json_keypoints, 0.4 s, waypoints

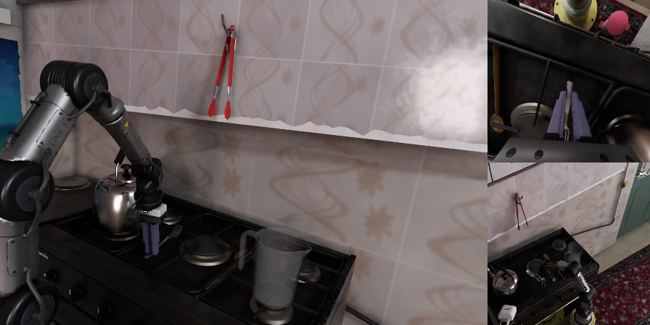R 373 90 60, 15 2 -99, -24 97 -2, 10. Camera -205 -470 507, 86 46 -22, 49 -86 11
{"arm": {"points": [355.3, 88.3, 178.6, 376.8, 75.9, 60.2, 369.7, 104.9, 59.7]}}

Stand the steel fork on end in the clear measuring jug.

{"arm": {"points": [374.4, 75.0, 277.6, 374.4, 33.2, 164.7, 366.3, 50.9, 160.0]}}
